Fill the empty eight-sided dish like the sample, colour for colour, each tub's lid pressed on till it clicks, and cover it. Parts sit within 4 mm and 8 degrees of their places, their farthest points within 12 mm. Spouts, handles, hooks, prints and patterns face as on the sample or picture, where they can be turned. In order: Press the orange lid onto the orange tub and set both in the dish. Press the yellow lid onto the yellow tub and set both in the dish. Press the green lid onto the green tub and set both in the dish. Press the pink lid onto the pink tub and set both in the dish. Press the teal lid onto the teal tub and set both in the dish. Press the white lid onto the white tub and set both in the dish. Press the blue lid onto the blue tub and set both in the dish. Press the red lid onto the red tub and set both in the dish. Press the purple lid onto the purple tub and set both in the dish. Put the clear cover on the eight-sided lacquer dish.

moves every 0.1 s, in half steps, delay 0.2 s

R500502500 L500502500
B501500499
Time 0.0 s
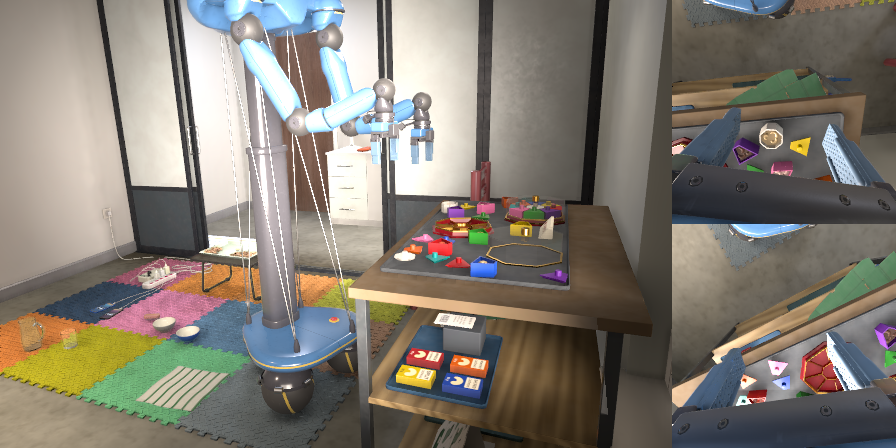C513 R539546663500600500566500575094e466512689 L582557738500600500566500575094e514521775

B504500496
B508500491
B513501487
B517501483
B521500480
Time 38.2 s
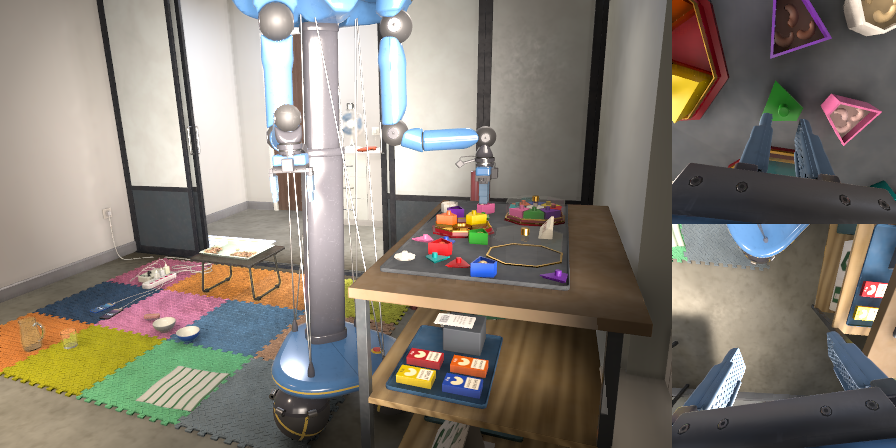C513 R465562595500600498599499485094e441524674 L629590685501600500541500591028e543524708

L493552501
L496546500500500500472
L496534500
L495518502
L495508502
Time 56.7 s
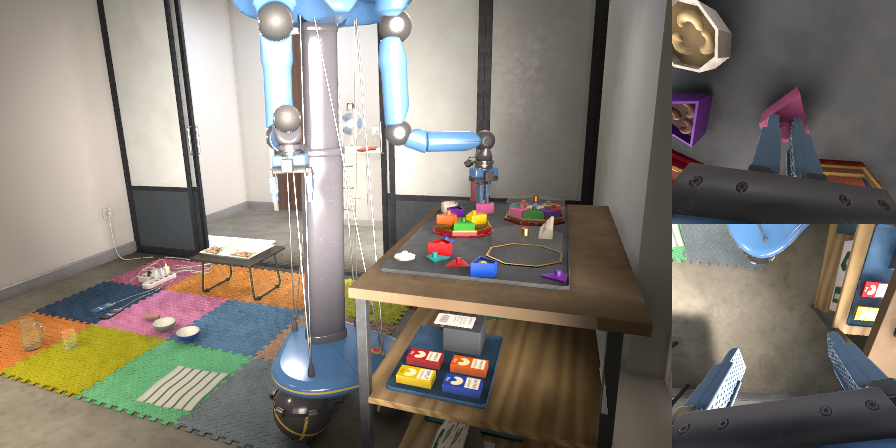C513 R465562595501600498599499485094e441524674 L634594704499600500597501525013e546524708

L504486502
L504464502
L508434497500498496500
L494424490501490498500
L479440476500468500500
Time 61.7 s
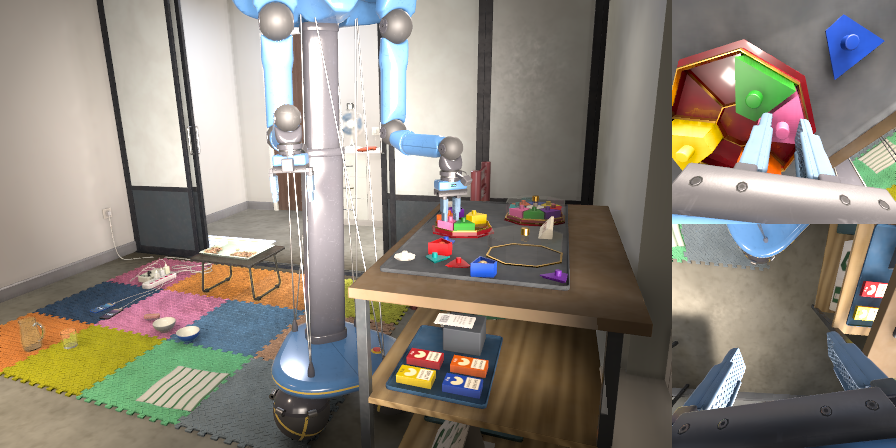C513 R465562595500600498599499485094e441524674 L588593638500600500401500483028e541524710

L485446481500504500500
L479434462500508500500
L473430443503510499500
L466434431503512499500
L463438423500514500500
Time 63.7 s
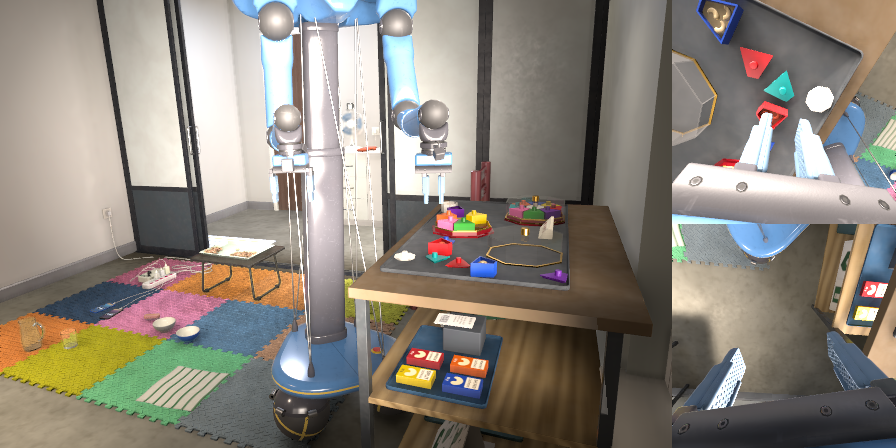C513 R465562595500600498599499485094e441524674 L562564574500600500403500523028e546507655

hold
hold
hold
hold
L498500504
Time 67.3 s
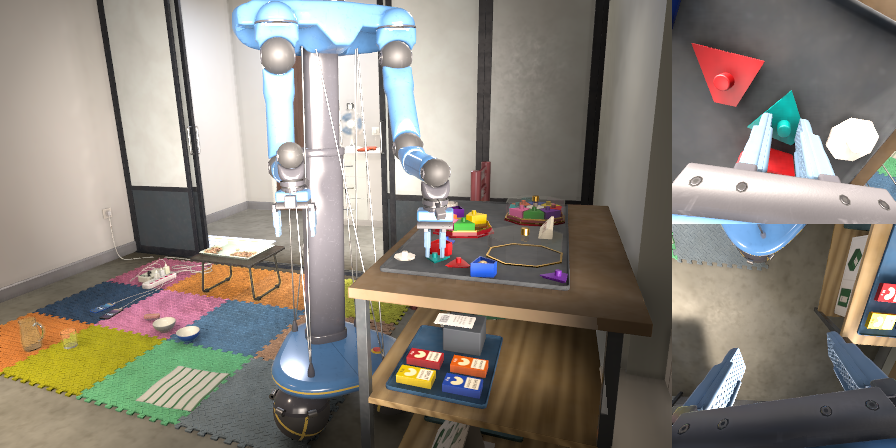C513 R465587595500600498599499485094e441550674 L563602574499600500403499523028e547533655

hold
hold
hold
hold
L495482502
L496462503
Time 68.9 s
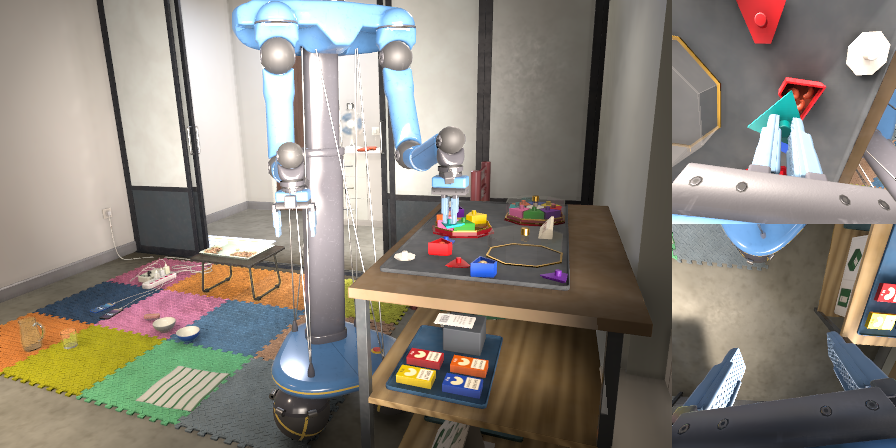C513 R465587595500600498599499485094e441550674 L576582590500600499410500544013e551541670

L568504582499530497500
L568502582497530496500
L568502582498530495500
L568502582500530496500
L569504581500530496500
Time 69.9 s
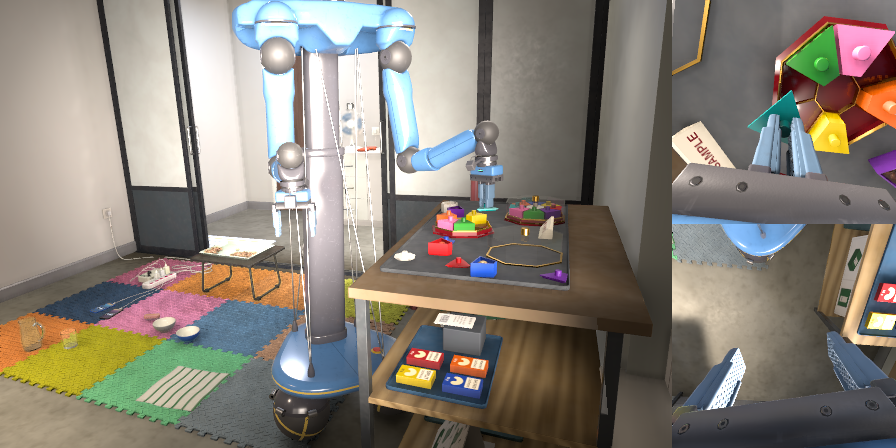C513 R465587595501600498599499485094e441550674 L618582638502600497450504587013e555548695

L570502583505530498500
L570504583505530498500
L570500581503530499500
L570496581503530499500
L572494582503530499500
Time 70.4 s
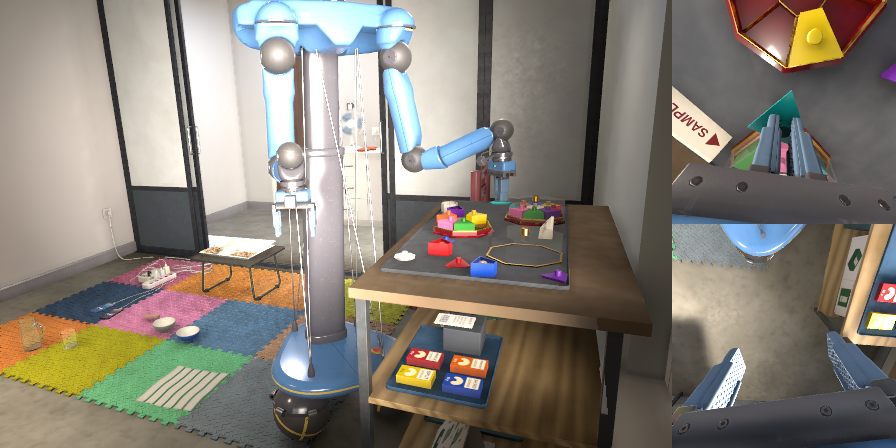C513 R465587595501600498599499485094e441550674 L638582660502600498477502597013e561547698

L574492583503528499500
L577488582502528496500
L579484582501530494500
L581482582500530491500
L583478583499530488500
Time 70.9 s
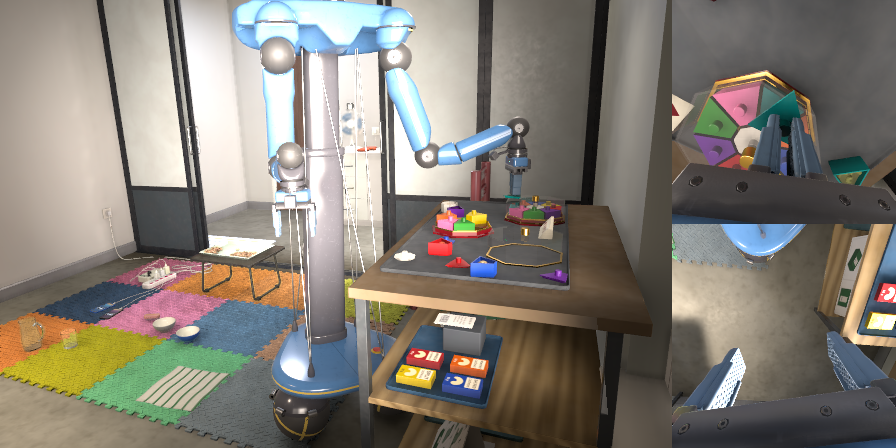C513 R465587595501600498599499485094e441550674 L655582681500600500502500600013e574544701

L587472583500530487500
L590466583501530485500
L590458578503530481500
L586452569504528479500
L573446551504524479500
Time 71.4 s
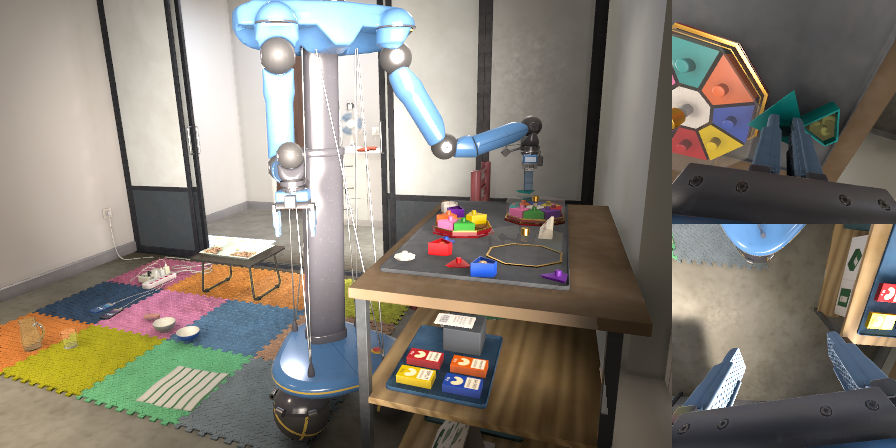C513 R465587595501600498599499485094e441550674 L676583704500600499530501595013e590536708

L558440532503518477500
L545436517
hold
hold
hold
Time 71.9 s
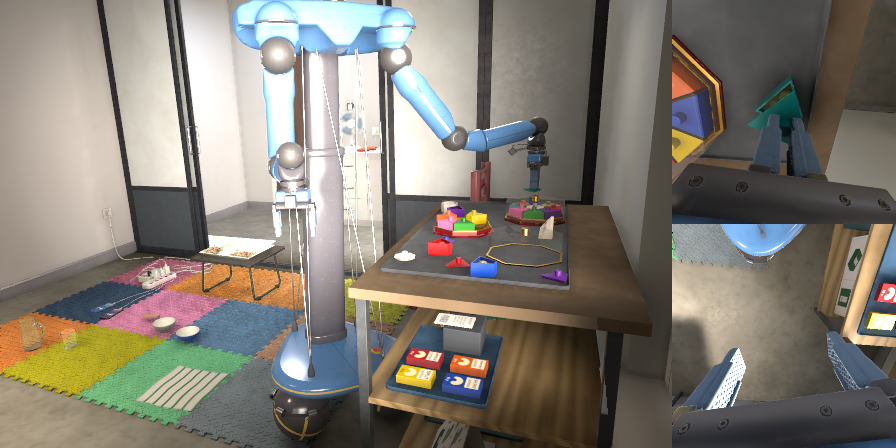C513 R465587595500600498599499485094e441550674 L687585717500600500550500586013e599530712

hold
hold
L540430505
L540428505
hold
hold
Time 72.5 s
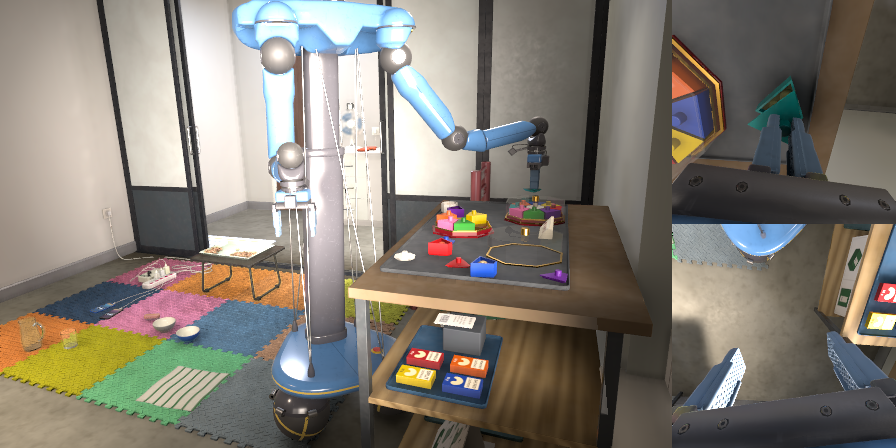C513 R465587595500600498599499485094e441550674 L687585717500600500550500587013e599530712

hold
L537446508
L537462510
L540464509502500474500
L546456508
L548446507
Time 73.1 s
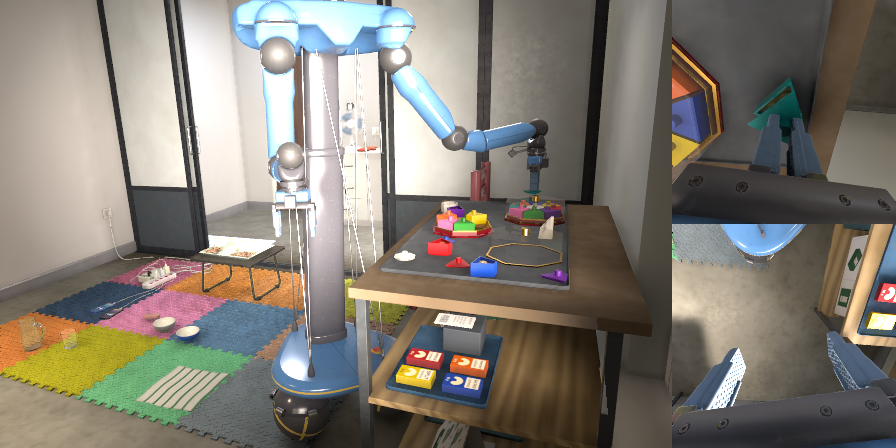C513 R465587595500600498599499485094e441550674 L687588718499600500550501587013e599530712

L551438506503500472500
hold
hold
L554428505501500471500
hold
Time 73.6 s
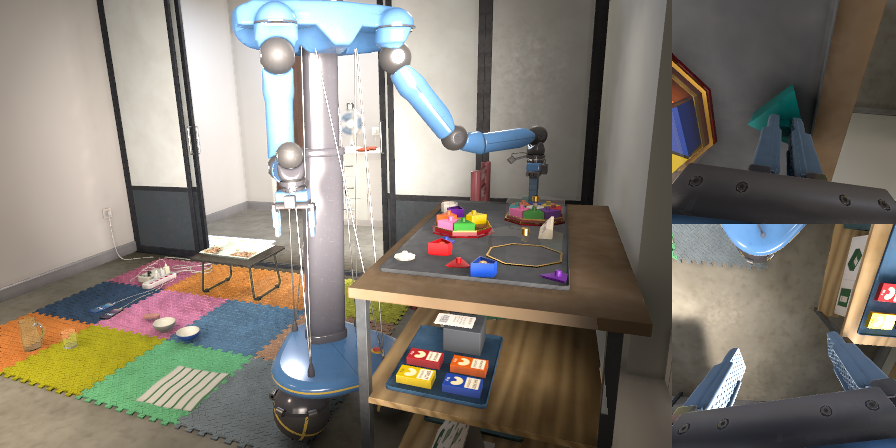C513 R465588595501600498599499485094e441549674 L687593718499600500550500587013e599530712

hold
R496502498 L555424506
R496492498e504492466 L555414506e565432500
R496476498e504476466 L555398506e565416500
R495466497e504464466 L560378506e568402499
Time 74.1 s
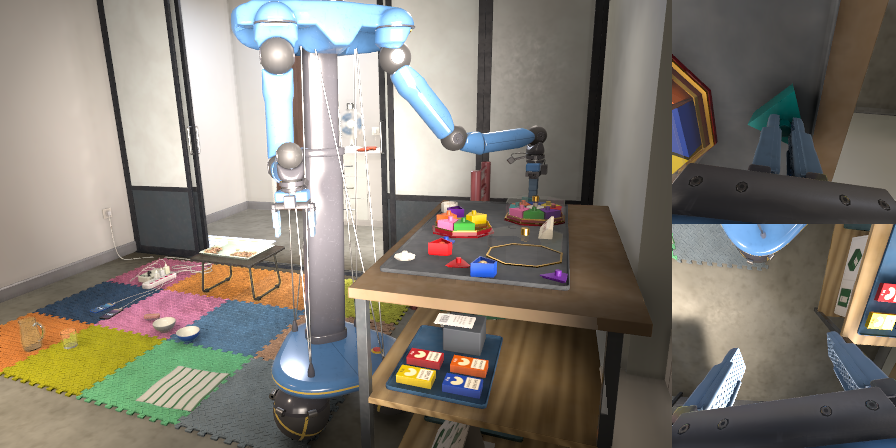C513 R465587595501600498599499485094e441550674 L686593718499600500550500587013e599530712

R492468498e503460468 L562370507e570398500
R492478498e505470469 L554382508e566410498
hold
L554412505502500470500
L555416506
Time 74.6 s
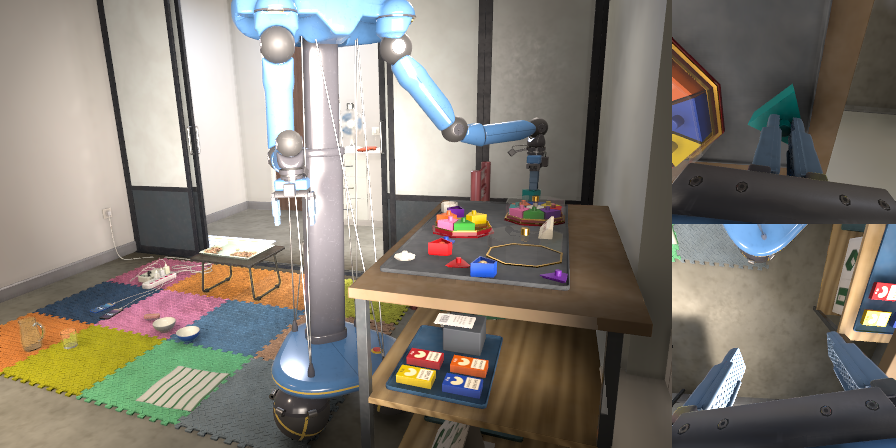C513 R465579595500600498599499485094e441541674 L687586718499600500550501587013e598522712

hold
hold
hold
L545402505503500472500
L536390500502500474500
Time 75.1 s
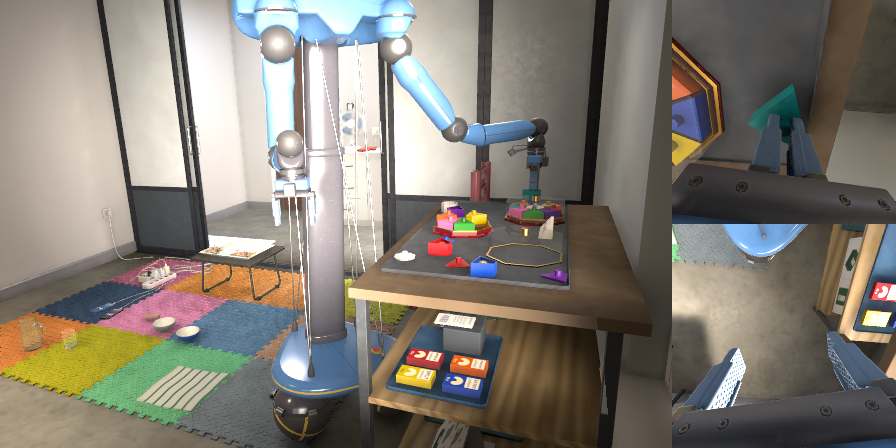C513 R465579595500600498599499485094e441541674 L687586718499600500550501586013e598522712

L518384491501504476500
L495388479502508479500
L467414463500510482500
L444442451498512486500
L431464446499512488500
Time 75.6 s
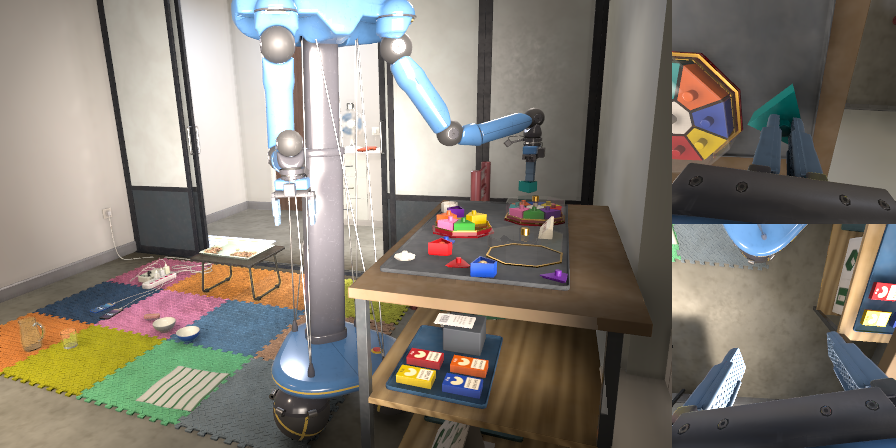C513 R465579595500600498599499485094e441541674 L680576714499600500554500584013e594525711

L424476443501512489500
L419484440501514489500
L416490441498514490500
L416496441497512492500
L415502443498512495500
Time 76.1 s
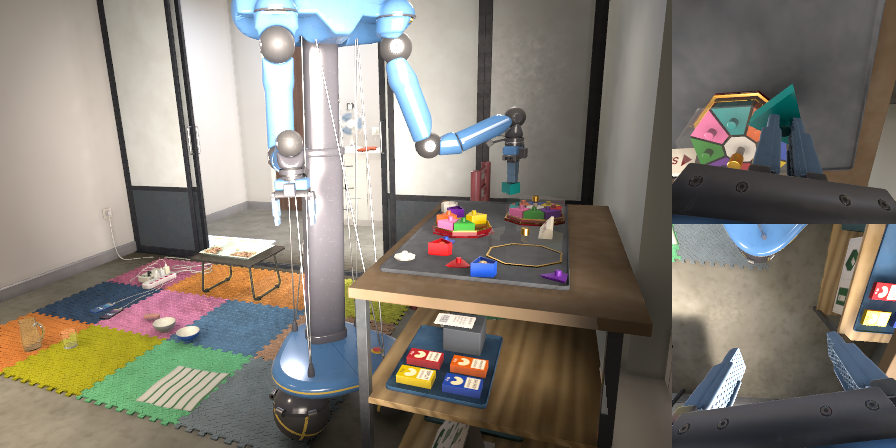C513 R465579595500600498599499485094e441541674 L660575700500600501562499578013e573536706

L410504442497512496500
L409504442498512499500
L409508442499514502500
L407512441501514503500
L407512441501512503500
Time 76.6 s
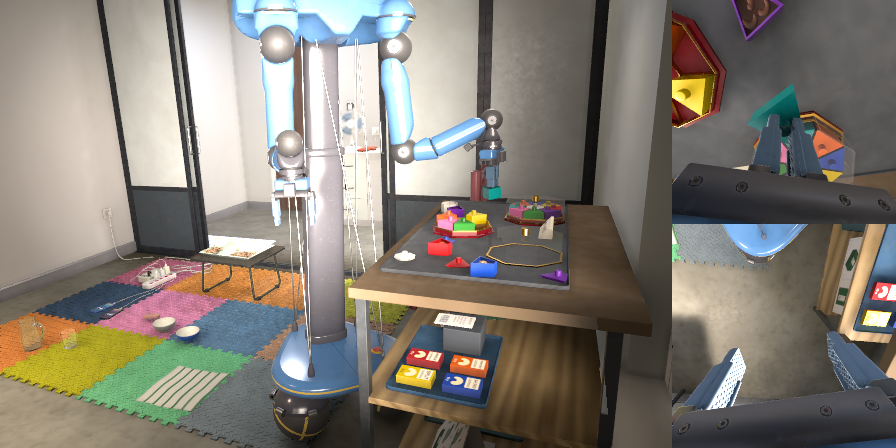C513 R465579595500600498599499485094e441541674 L634575682504600499572497569013e552541705

L407512441500512504500
L407512441500512504500
L405510440500514504500
L403510439500514504500
L404510437501512503500
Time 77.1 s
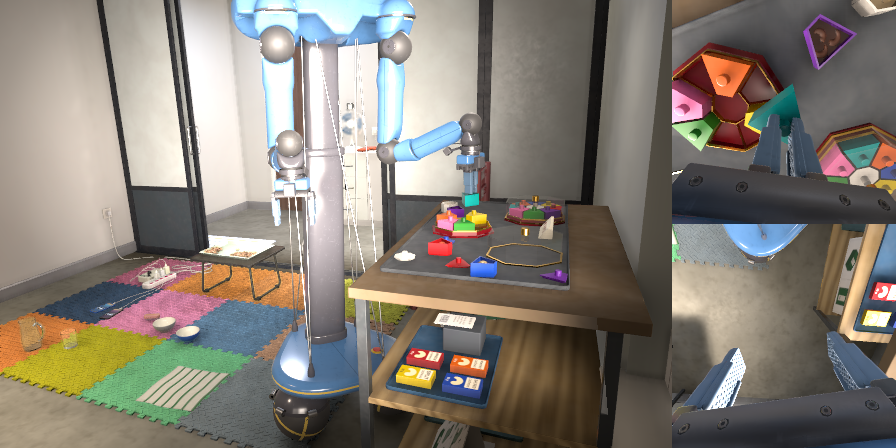C513 R465579595500600498599499485094e441541674 L610577666502600500580498560013e538541711

L413508442501512503500
L425506450501512503500
L442506463500510500500
L460506477500508500500
L479504489
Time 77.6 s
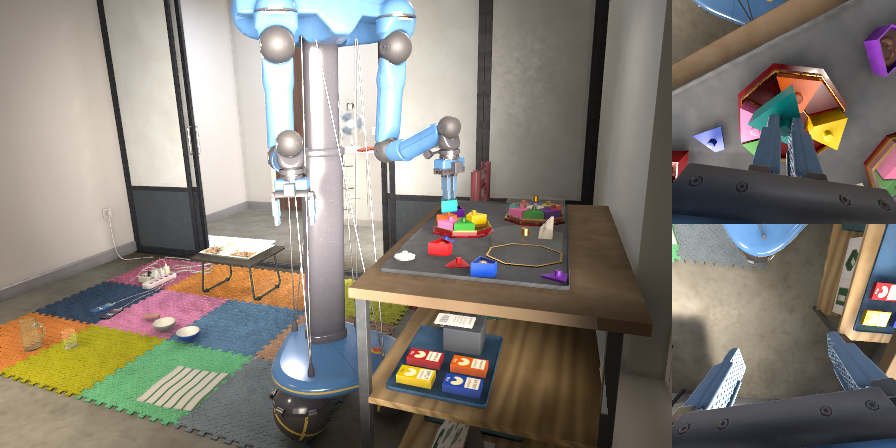C513 R465579595500600498599499485094e441541674 L590577653501600500586499551013e536541717

L489504494
hold
hold
hold
hold
L490502497
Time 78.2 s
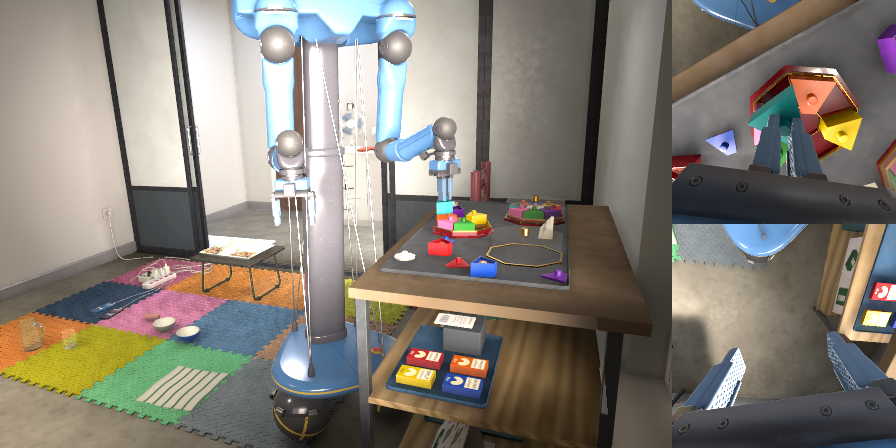C513 R465579595500600498599499485094e441541674 L586578650501600500588500548013e537541717

L489504494
hold
L492504498
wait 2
L493504496500492500500
L493510496502488501500
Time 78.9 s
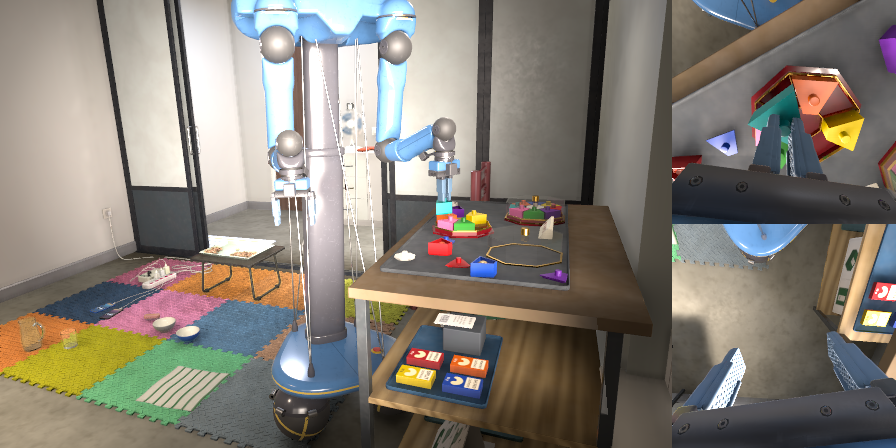C513 R465579595500600498599499485094e441541674 L585578650501600500588500548013e537541717

L492518498502492501500
L494526499500496500500
L494538499
L492544498
L492540498
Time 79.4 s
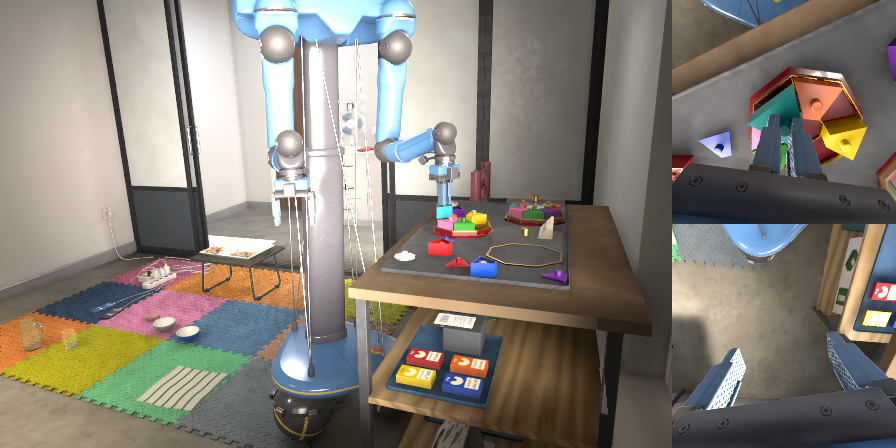C513 R465579595500600498599499485094e441541674 L585582650500600500584500554013e536541718

L494532499
L494524499
L492518498500500500515
L492512498
L494506499
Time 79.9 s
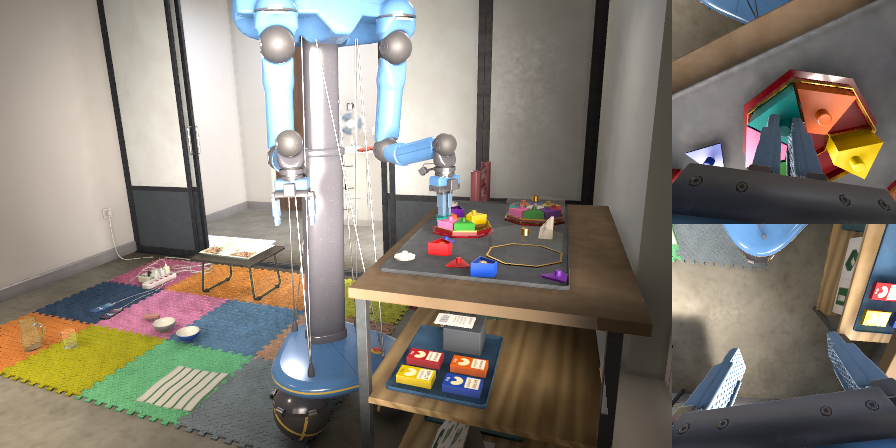C513 R465579595500600498599499485094e441541674 L586591650500600500584500554013e536540719

hold
hold
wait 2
L492488498
L492472498
L493456496
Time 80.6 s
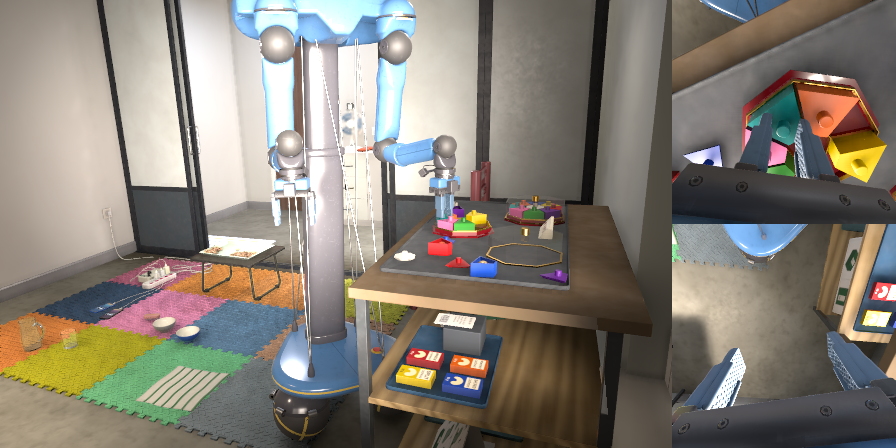C513 R465579595500600498599499485094e441541674 L586592650500600500584500554028e535540719

L492446498
L494450499
L495466497
L493484496
hold
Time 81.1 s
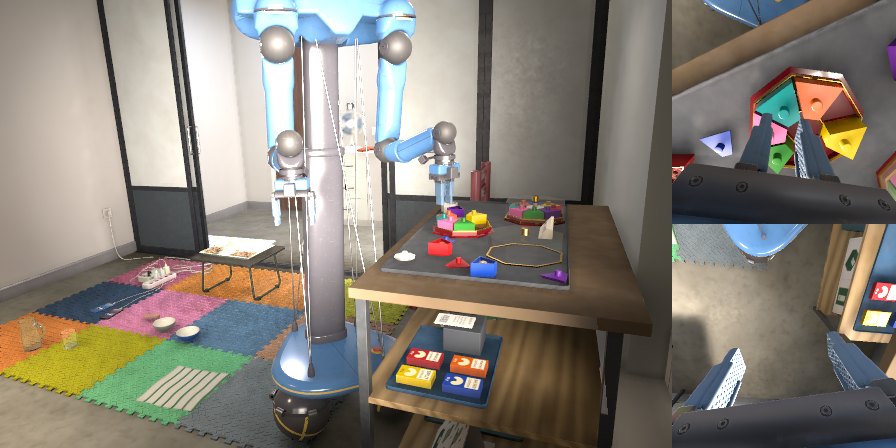C513 R465579595500600498599499485094e441541674 L585580650500600500584500554028e536541718

hold
hold
B501499500
B505494502
B510487504
R491506495 L491502495 B516480506
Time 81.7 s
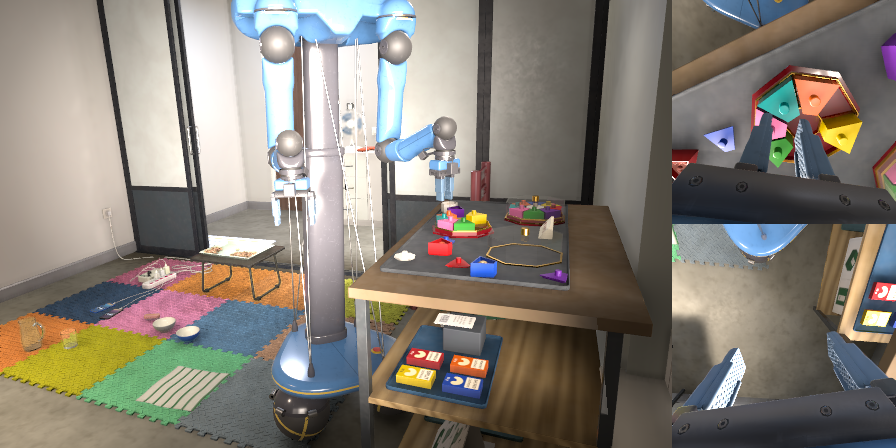C513 R465579595500600498599499485094e441541673 L585578649500600500584500554028e537541717

B521474508
B526469510
B529465511
B533461513
B535458514
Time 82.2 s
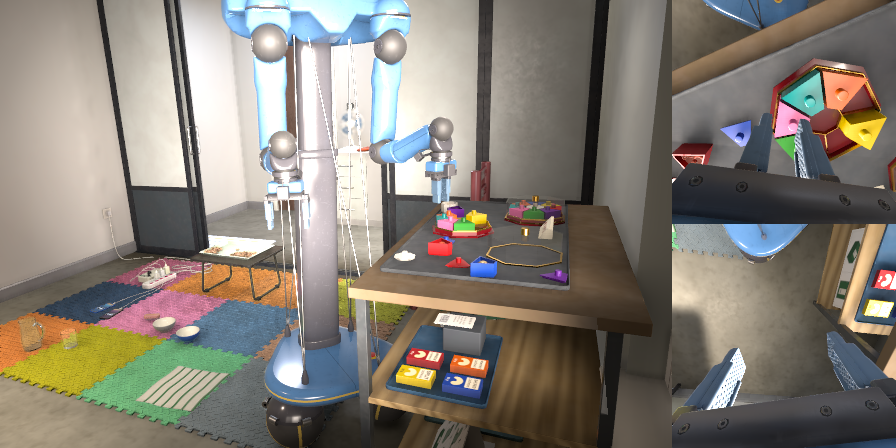C513 R461579582500600498599499487094e435541660 L580578639500600500583500556028e529541705

B536456514
B537455514
B539454515
B539453514
B536456513
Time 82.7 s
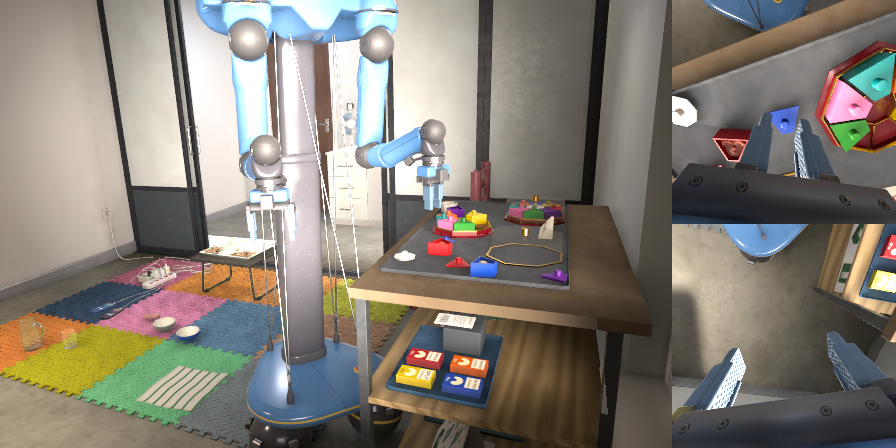C513 R453580553501600498600499493094e423541631 L569578617500600500580500560028e515541681

B533460514
B529466514
L508506520 B526470511
B523473508
B519476506
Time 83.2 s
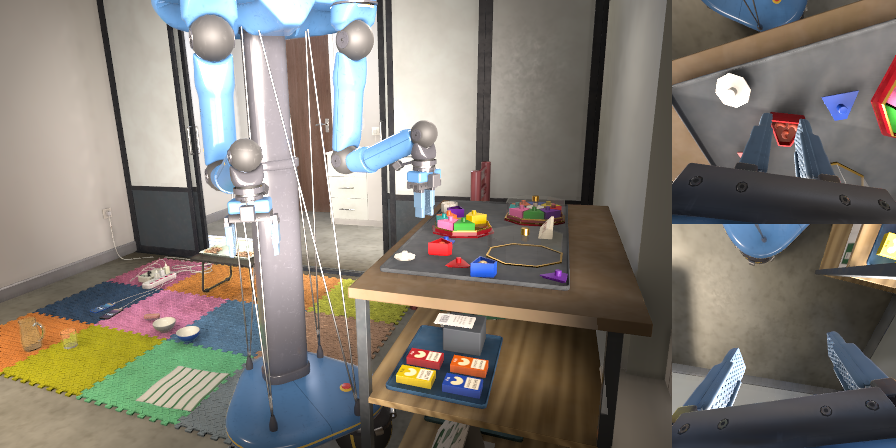C513 R448578525500600498600500498094e411541604 L559578595500600500576500564028e500540656

B514481505
B509488503
hold
hold
hold
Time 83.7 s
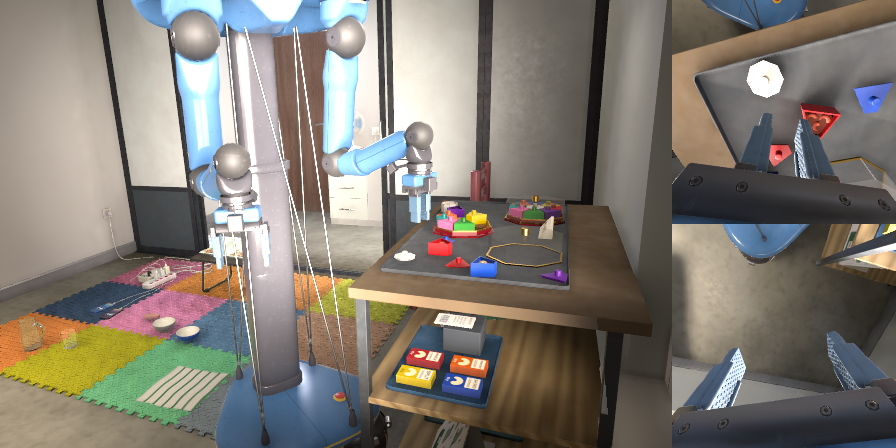C513 R443580509501600499600499500094e406541589 L554577581500600501575499566028e494540643

L498504503
hold
hold
hold
hold
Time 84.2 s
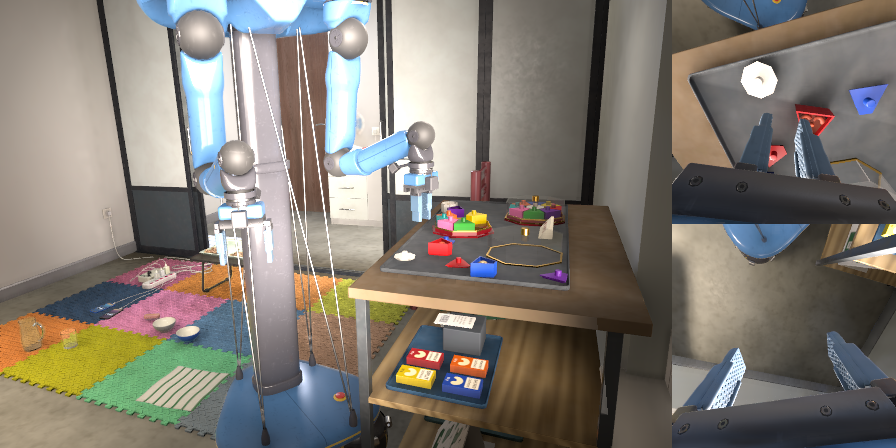C513 R445579511501600499600499500094e407541589 L555577584500600500575500566028e494540644

hold
hold
R494502495500502500500 L486508499
R487510483502506501500 L474520495500498500500
R481522471502512501500 L459542495
